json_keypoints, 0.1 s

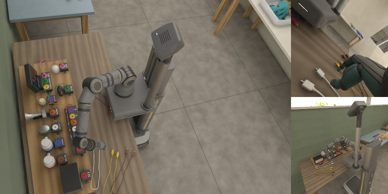R 308 346 69, 0 0 -100, -98 19 0, 16, tips 13 19 104, 13 60 105, 5 36 63. Base. Camera 416 755 1556, -29 -40 -87, -94 31 17
{"arm": {"points": [307.4, 345.9, 189.1, 325.5, 342.5, 69.1, 290.0, 349.3, 69.0], "thumb": [12.6, 19.2, 104.3], "index": [12.8, 59.6, 105.5], "middle": [5.4, 36.3, 62.5]}, "base": [0.0, 0.0, 0.000]}

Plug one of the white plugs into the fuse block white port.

{"arm": {"points": [304.7, 341.3, 180.4, 324.1, 337.6, 60.6, 288.1, 344.5, 60.1], "thumb": [13.1, 19.0, 104.4], "index": [13.1, 59.8, 105.6], "middle": [5.4, 36.2, 62.6]}, "base": [-0.1, 0.0, 0.000]}
